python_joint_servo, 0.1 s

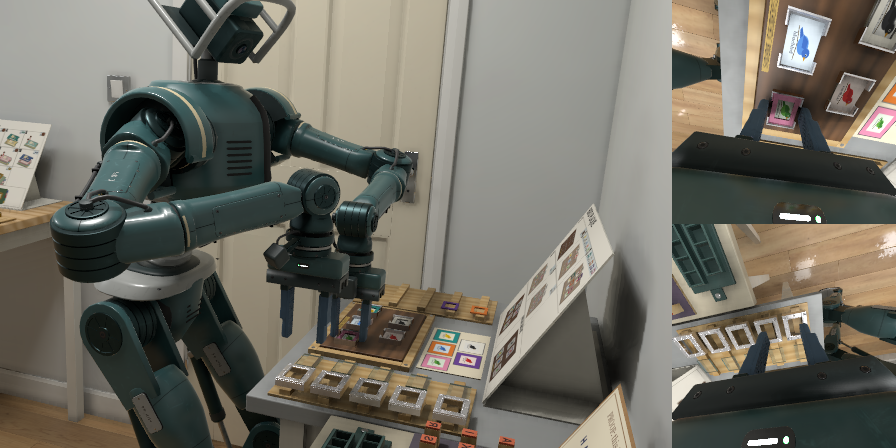R joints 44 68 -45 126 -103 101 -40, 354 -296 910, 0 -1 -100, -100 -1 0, 43. L joints 78 2 -98 91 -103 82 1, 365 -79 830, 0 0 -100, 100 0 0, 43. Torso joints 380. Base. Camera 648 -1158 1282, -28 93 -22, 95 30 6
right.servo_j([0.763, 1.179, -0.783, 2.194, -1.792, 1.758, -0.702])
right.gripper.move(0.043)
left.servo_j([1.355, 0.029, -1.717, 1.595, -1.796, 1.428, 0.025])
left.gripper.move(0.043)
torso.move(0.380)
base.move(0.000, 0.000, 0.000)

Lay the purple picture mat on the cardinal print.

left.servo_j([1.360, 0.030, -1.712, 1.599, -1.791, 1.432, 0.027])
left.gripper.move(0.048)
